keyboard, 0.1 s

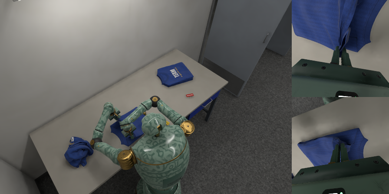R -156 1445 773, 14 98 11, -76 18 -63, 5. L -296 1446 937, 17 98 14, -75 22 -62, 8. Base. Camera 2342, -2 77 63, 100 3 0

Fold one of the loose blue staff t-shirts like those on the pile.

R> a2 f8 s3 x5 L> a3 f7 s2 l1 x2
